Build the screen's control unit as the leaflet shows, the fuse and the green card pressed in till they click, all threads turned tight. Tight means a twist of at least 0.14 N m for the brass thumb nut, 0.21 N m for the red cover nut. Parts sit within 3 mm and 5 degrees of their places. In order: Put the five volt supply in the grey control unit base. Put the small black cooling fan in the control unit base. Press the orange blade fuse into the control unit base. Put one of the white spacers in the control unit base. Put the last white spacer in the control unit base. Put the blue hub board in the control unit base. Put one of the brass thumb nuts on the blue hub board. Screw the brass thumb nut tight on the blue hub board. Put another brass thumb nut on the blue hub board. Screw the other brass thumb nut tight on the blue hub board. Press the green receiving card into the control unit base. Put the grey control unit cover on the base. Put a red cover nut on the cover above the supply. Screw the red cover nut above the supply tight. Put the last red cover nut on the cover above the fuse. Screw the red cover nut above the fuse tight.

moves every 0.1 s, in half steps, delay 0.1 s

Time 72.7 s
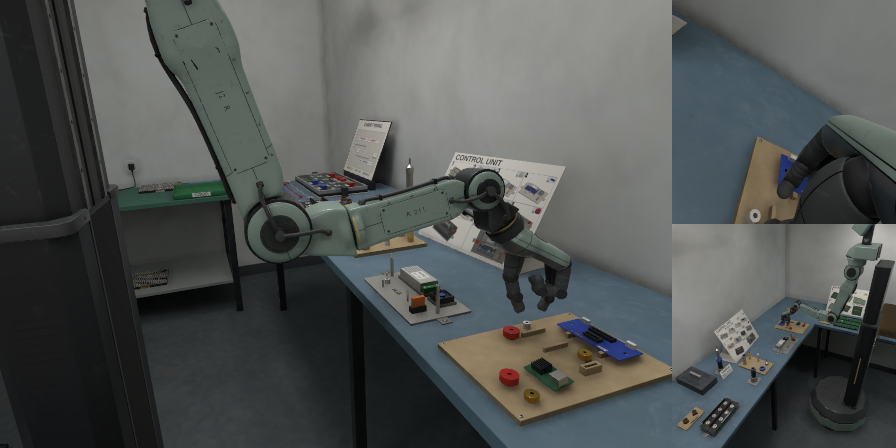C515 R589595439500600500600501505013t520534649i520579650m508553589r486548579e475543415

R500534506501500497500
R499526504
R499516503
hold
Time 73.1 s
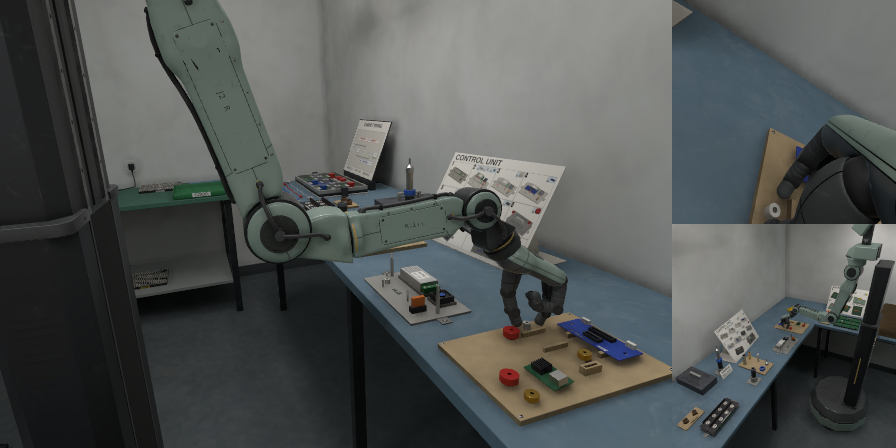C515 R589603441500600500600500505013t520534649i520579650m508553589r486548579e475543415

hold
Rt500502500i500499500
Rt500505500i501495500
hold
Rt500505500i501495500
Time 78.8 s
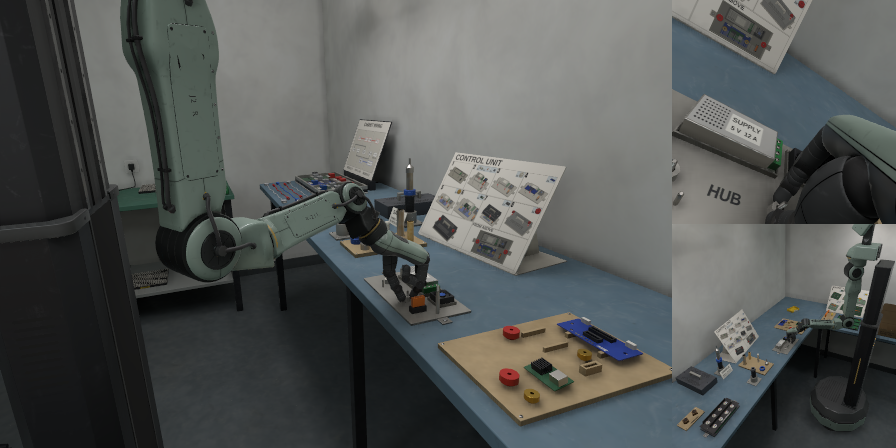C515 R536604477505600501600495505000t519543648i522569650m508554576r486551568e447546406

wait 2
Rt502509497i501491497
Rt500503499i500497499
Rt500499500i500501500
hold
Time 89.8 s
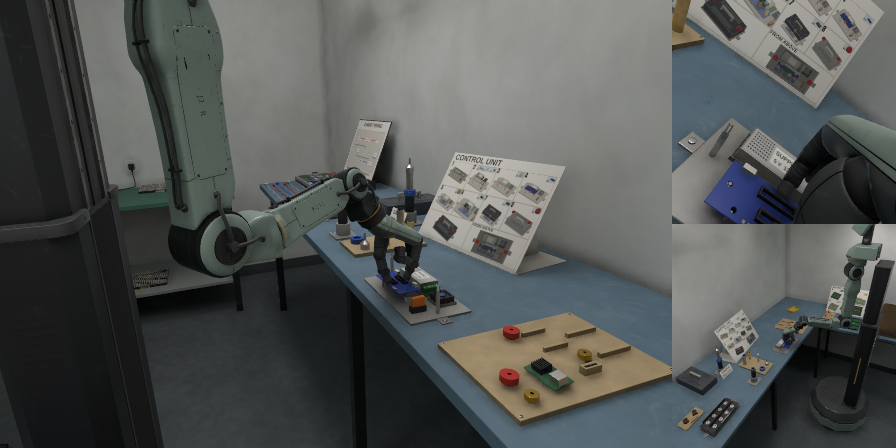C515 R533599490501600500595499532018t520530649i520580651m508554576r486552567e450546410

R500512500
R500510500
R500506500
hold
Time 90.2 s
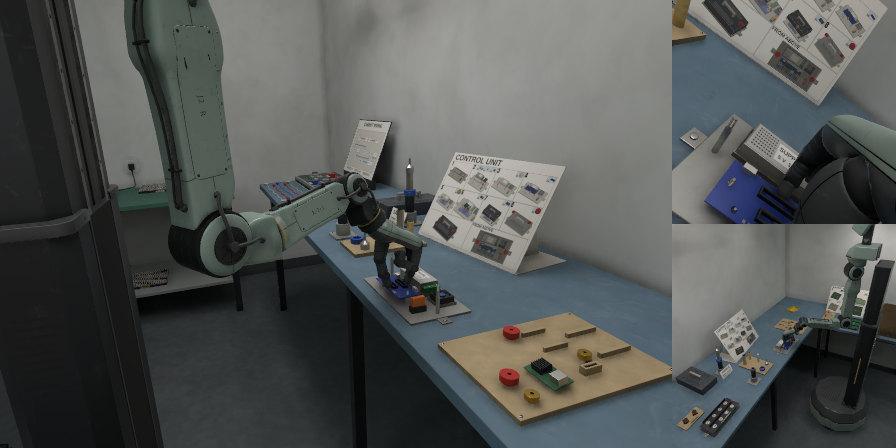C515 R533601490501600501595499532018t520530649i520580651m508554576r486552567e450546410

hold
Rt501520495i503481494m500500501r500500501
Rt501512497i502489497m500499505r500498505
Rt500502499i500500499m500498510r500499506
Rt500498500i500504500m500499512r500497509
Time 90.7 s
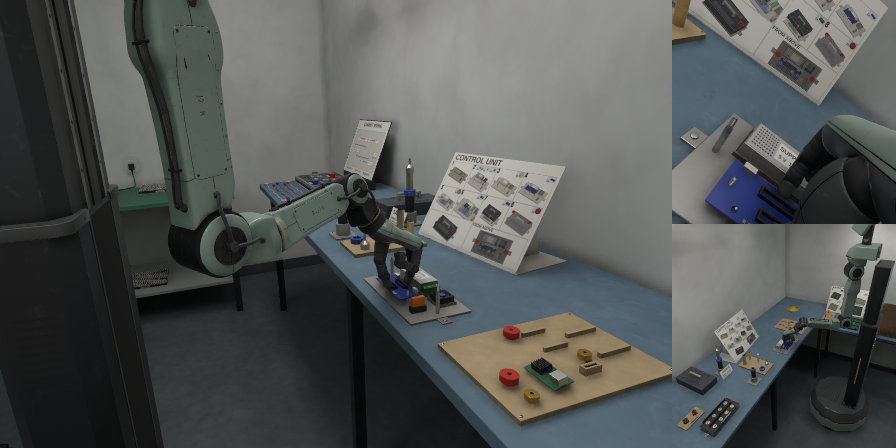C515 R533601490501600501595499532018t520530649i520580650m508553579r487550570e450546410

Ri499504500r500498508
Ri499504500m499501504r500499506
Rt500498500i500501500m499501502
hold
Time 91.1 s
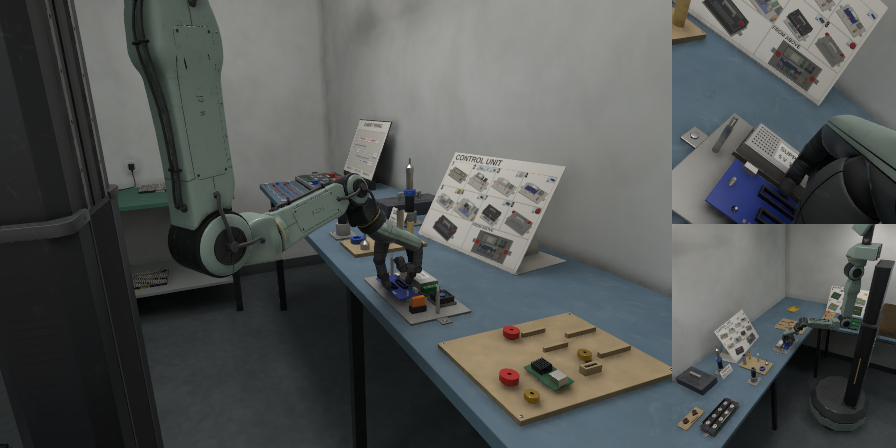C515 R533601490501600501595499532021t520528649i520584650m508552589r487548579e450546410

R501490497m500500501
R502472495
R501456491t500501500i499500500
R501450489
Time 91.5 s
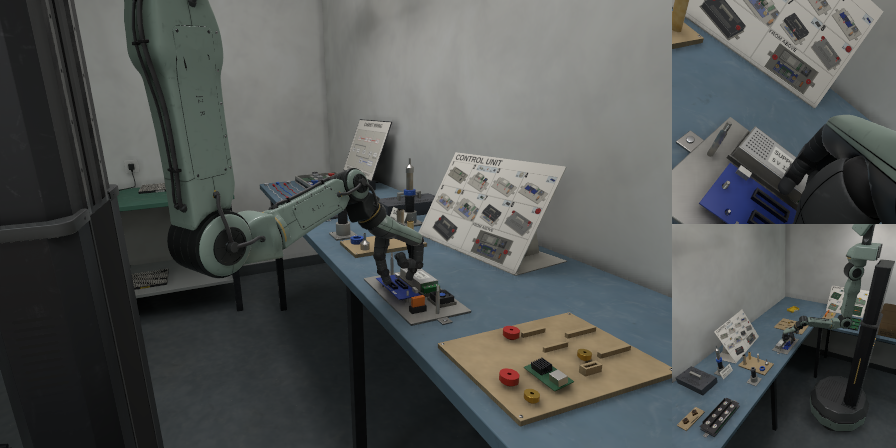C515 R533597490501600501595498532022t520527649i520585650m508552590r486549580e450546410

R501458491
R501478497
hold
hold
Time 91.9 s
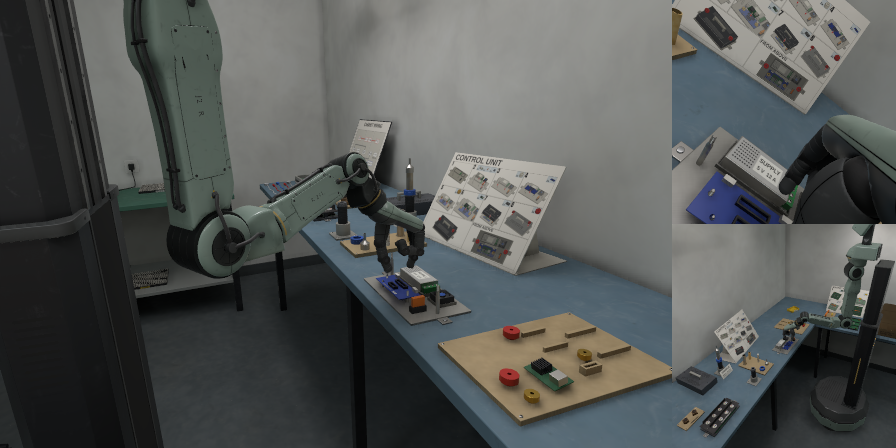C515 R533590488501600501595499532022t520528649i520585650m508552590r486549580e450546409

hold
R499496498
R499484498e500484500
R500468500e500466500
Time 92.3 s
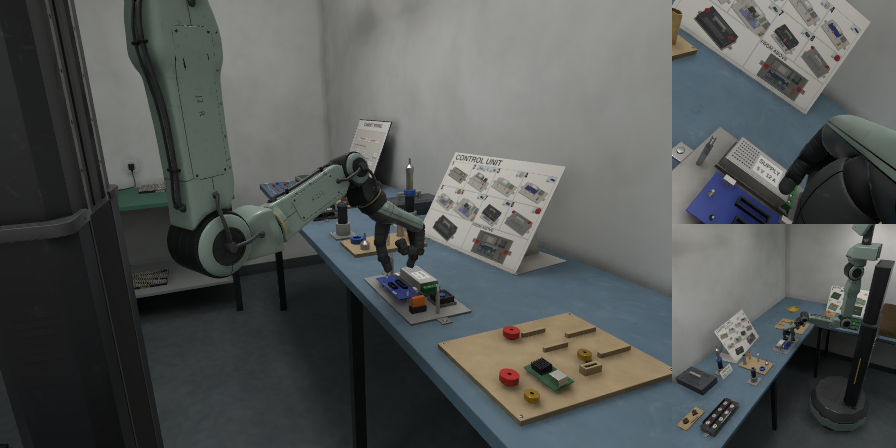C515 R533589488501600501595499532022t520528649i520585650m508552590r486549580e450546409

R500462500e501456502
R500468500e500464500
R500480500e500480500
hold
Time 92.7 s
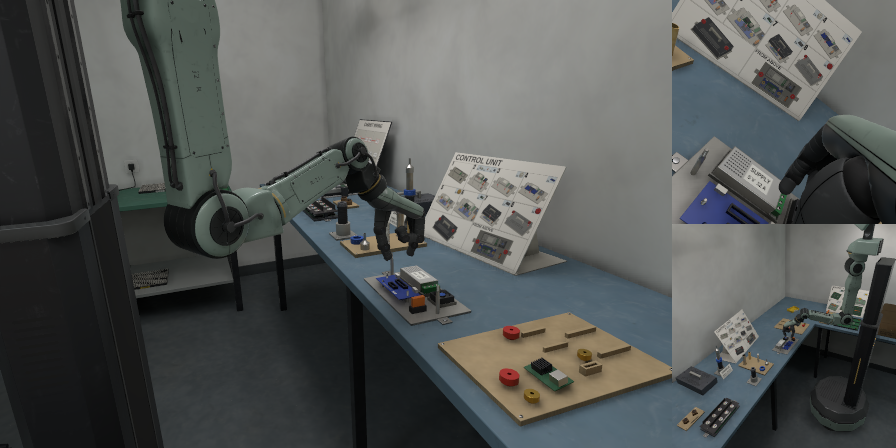C515 R533582488501600501595499532022t520528649i520585650m508552590r486549580e450539409

hold
hold
hold
R509502476500504500500t500502500i500498500
R518504447500508500500t500504499i501494499m500500499r500500499
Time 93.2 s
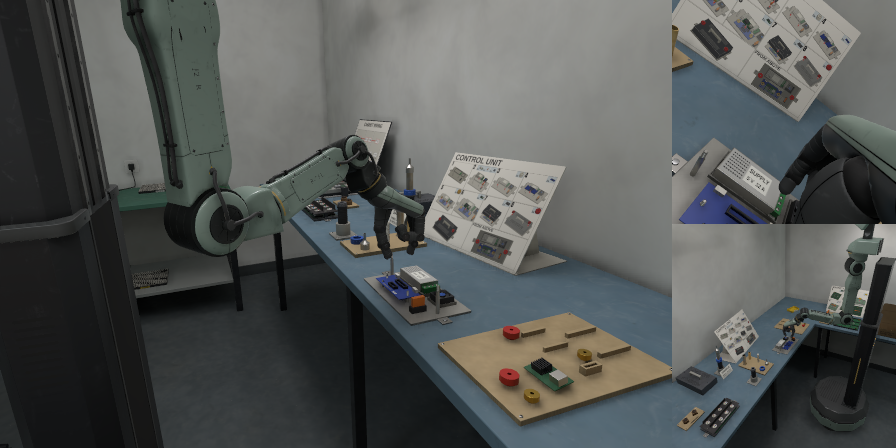C515 R533581488501600501595499532021t520528649i520585650m508552590r486549580e450538409

R525508424501512502500t500501500i500498500m500501500r500499500
R532508409500514500500m500501500r500499500
R533510400500516500500t500499500m500500501r500500501
R534508397500516500500
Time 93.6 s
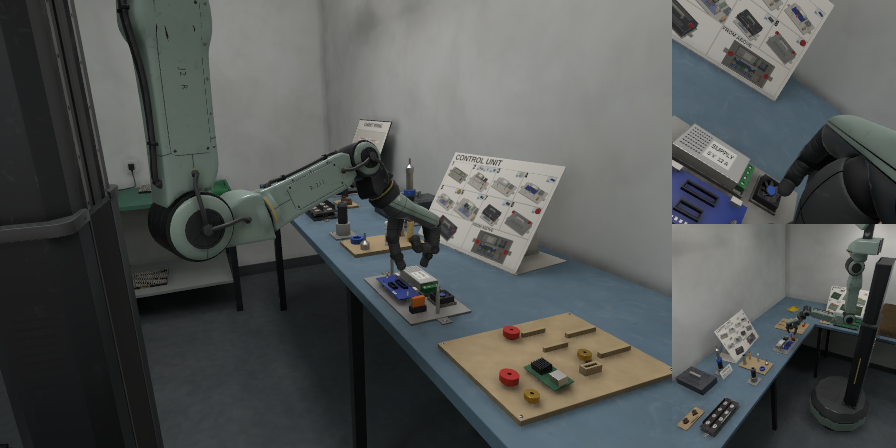C515 R540584467500600501598500521019t520530649i520583650m508553589r486548580e443538404

R536508395497516499500
R536510395497516499500
R534510395497516499500
R534510395497516499500
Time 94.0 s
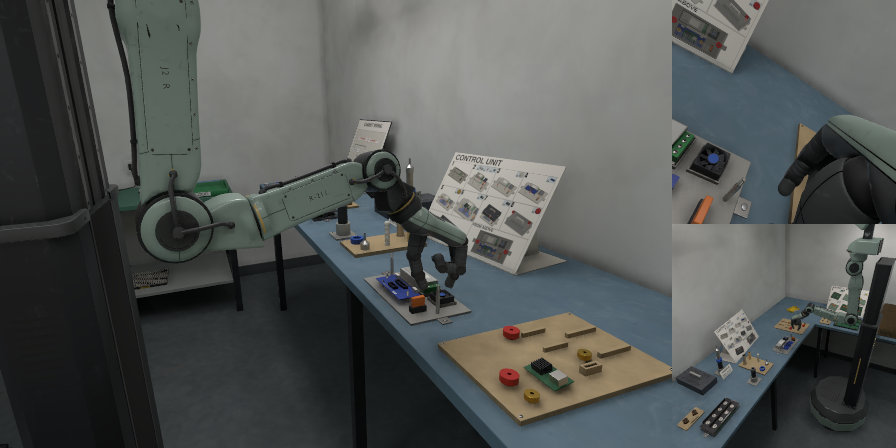C515 R547585447500600501599500511019t520530648i520583650m508552590r486548580e439537404

R536510395498516501500
R536510397498516501500
R536510397497516499500
R536510395497516499500
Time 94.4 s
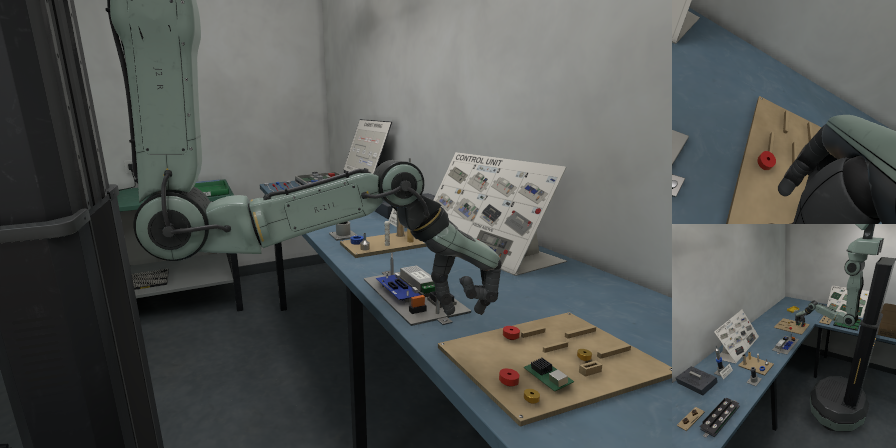C515 R554587424500600501600500499019t520530648i520583650m508552590r486548580e439537407

R536510395497518499500
R536508395496518501500
R537508398496516501500
R535508405497514499500
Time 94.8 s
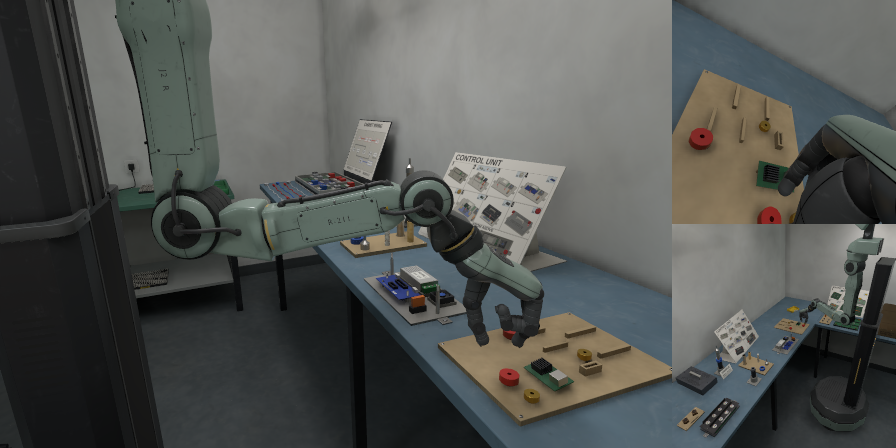C515 R562590401499600501599501487019t520530648i520583650m508552590r486548580e445538410

R526506423497512499500
R517504445498508501500
R510502473498504501500
R504500492497502499500
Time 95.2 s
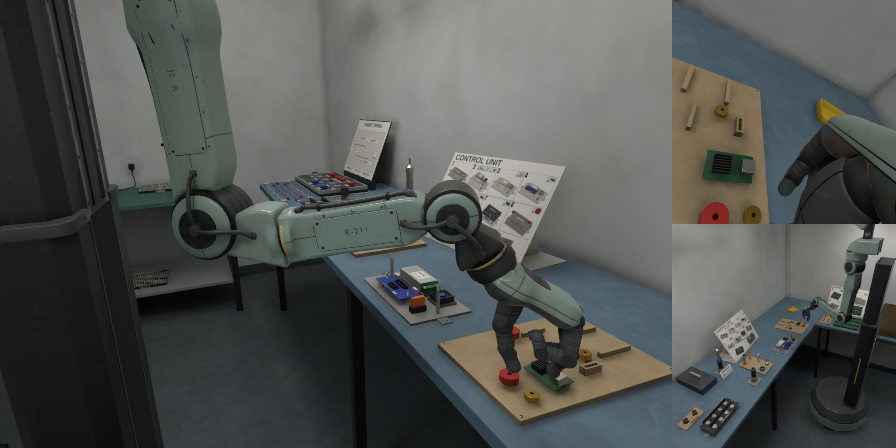C515 R567591386499600501598501480019t520530648i520583650m508552590r486548580e453538408

hold
hold
R502518506
R503538509
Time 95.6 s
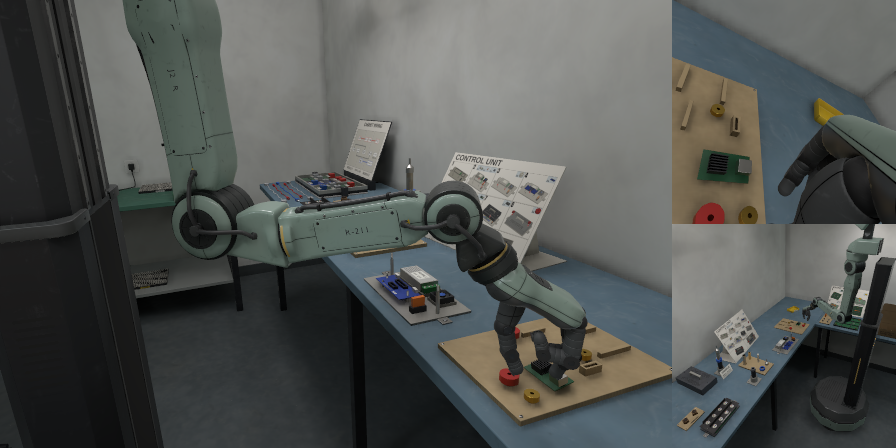C515 R567592386500600500598500479019t520530648i520583650m508552590r486548580e453538408

R501544510
R501540510
R501534508
R502528506
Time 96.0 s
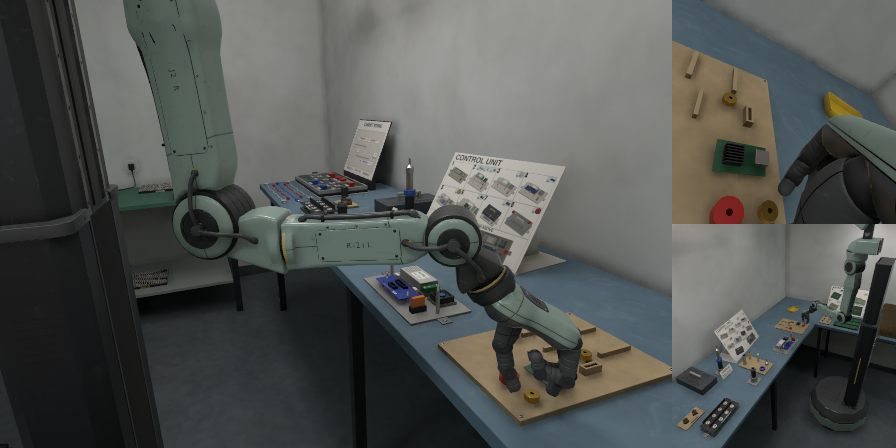C515 R568600388500600500598500479019t520530648i520583650m508552590r486548580e453538408

R501516502
hold
hold
Rt500503501i501495500
Rt500504501i501494500
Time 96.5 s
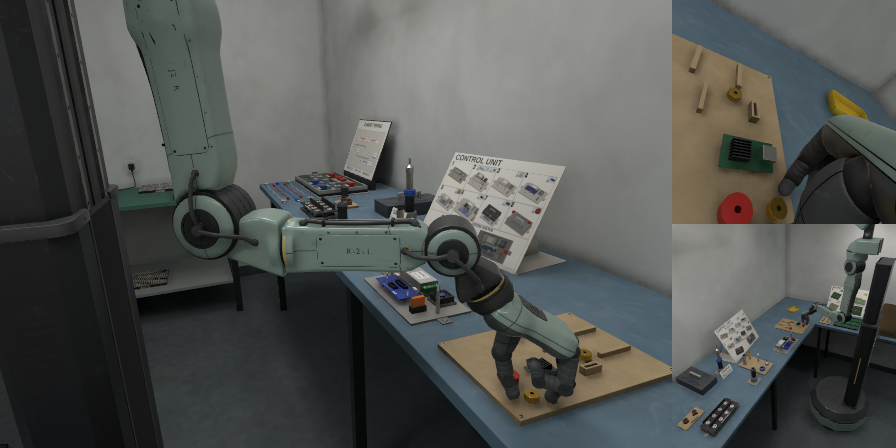C515 R568603389500600500598500479019t520530648i520583650m508552590r486548580e454538408

Rt500505500i501493500
Rt500506500i501493500
Rt500506500i501493500
Ri501493500
